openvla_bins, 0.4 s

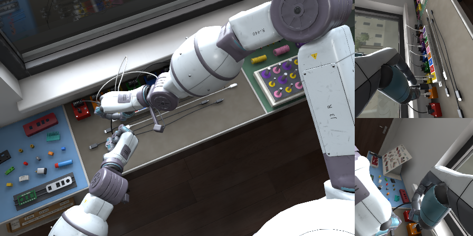R -213 -5 1111, -33 32 89, -94 -20 -28, 0, tips 24 49 134, 28 65 136, 9 56 79. L -216 66 1175, -51 -25 82, -67 71 -20, 2, tips 22 -42 153, 24 -75 155, 9 -54 93. Base. Camera 1299, 0 -37 -93

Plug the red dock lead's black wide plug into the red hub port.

128 128 128 128 128 128 0 128 128 128 128 128 128 128 128 128 127 127 128 128 128 128 0 128 124 128 128 132 128 128 128 128 128 128 128
